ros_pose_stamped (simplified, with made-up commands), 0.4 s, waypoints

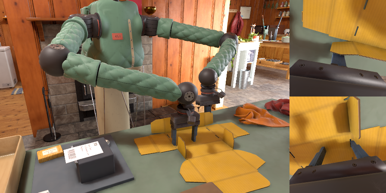R 807 -40 15, 1 0 -100, -22 -97 0, 80. L 721 190 25, 14 -3 -99, -21 -98 0, 0. Base. Camera 1364 -546 470, -82 47 -33, 50 87 -1
right_pose: {position: {x: 0.8074, y: -0.0396, z: 0.0146}, orientation: {x: -0.994, y: 0.113, z: -0.005, w: 0.001}}
right_gripper: {position: 0.0804}
left_pose: {position: {x: 0.7205, y: 0.1897, z: 0.0246}, orientation: {x: 0.992, y: -0.107, z: 0.070, w: 0.007}}
left_gripper: {position: 0.0000}
base: {forward: 0.0000, left: 0.0000, turn_left: 0.000}

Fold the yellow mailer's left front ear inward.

right_pose: {position: {x: 0.8044, y: -0.0397, z: -0.0037}, orientation: {x: -0.994, y: 0.105, z: -0.002, w: 0.002}}
right_gripper: {position: 0.0806}
left_pose: {position: {x: 0.7768, y: 0.1829, z: 0.0209}, orientation: {x: 0.991, y: -0.112, z: 0.069, w: 0.007}}
left_gripper: {position: 0.0003}
